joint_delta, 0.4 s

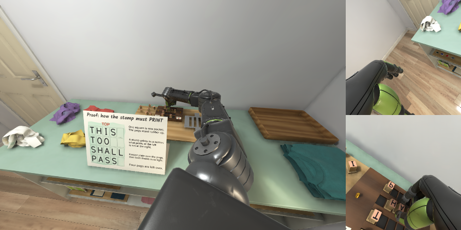R joints 50 72 -62 60 50 -58 70, 453 -700 59, 0 1 -100, 34 -94 -1, 4, tips 15 33 124, 16 59 126, 7 45 63, -10 43 56, -22 42 51. L joints 91 52 -57 100 69 -97 41, 525 267 374, 0 0 -100, -100 0 0, 96, tips 15 12 123, 21 -106 124, 4 -106 125, -13 -107 122, -28 -104 102. Torso joints 457. Base. Head -60 40. Camera 65 -75 615, 38 -66 -65, -87 -50 0

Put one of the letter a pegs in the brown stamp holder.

R500500500500500500500508t500494500i499505500m500499501r500500500l500500500 B500500500 E501500
